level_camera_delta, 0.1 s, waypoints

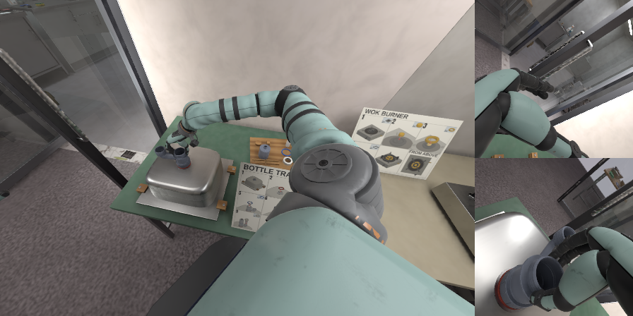R -215 488 421, 1 100 1, -100 1 6, 40, tips 12 12 104, 18 65 105, 3 64 105. L -436 277 136, 32 -10 94, 90 -27 -33, 81, tips 13 10 103, 18 -89 104, 3 -89 105. Base. Head -46 49. Camera 709, 3 78 63, 100 -4 0

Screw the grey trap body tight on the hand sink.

R499502500500598501485t503524495i499483497m500493499 L499500501 B500500500 E504498
